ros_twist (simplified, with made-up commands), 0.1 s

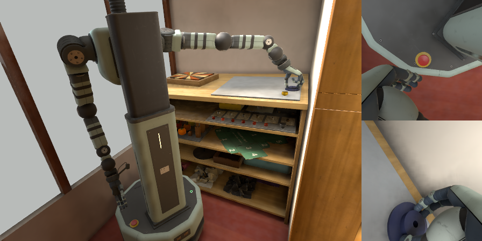R -303 -752 826, -1 0 -100, -78 -62 1, 36, tips 12 14 105, 20 62 105, 5 62 106, -8 34 55. L -79 202 418, -92 0 -39, -39 -1 92, 81, tips 13 10 103, 18 -89 104, 3 -90 105, -11 -90 102. Base. Camera -874 279 1144, 80 -45 -40, -53 -84 -10

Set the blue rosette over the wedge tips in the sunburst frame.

right_twist: {linear: {x: 0.000, y: 0.000, z: 0.000}, angular: {x: 0.00, y: 0.00, z: 0.00}}
right_gripper: {position: 0.019}
right_thumb: {thumb_x: 0.000, thumb_y: -0.018, thumb_z: -0.004}
right_index: {index_x: 0.000, index_y: -0.010, index_z: 0.000}
right_middle: {middle_x: 0.000, middle_y: 0.044, middle_z: -0.008}
right_ring: {ring_x: 0.000, ring_y: 0.000, ring_z: 0.000}
left_twist: {linear: {x: 0.000, y: 0.000, z: 0.000}, angular: {x: 0.00, y: 0.00, z: 0.00}}
left_gripper: {position: 0.081}
left_thumb: {thumb_x: 0.000, thumb_y: 0.000, thumb_z: 0.000}
left_index: {index_x: 0.000, index_y: 0.000, index_z: 0.000}
left_middle: {middle_x: 0.000, middle_y: 0.000, middle_z: 0.000}
left_ring: {ring_x: 0.000, ring_y: 0.000, ring_z: 0.000}
cmd_vel: {linear: {x: 0.000, y: 0.000}, angular: {z: 0.00}}
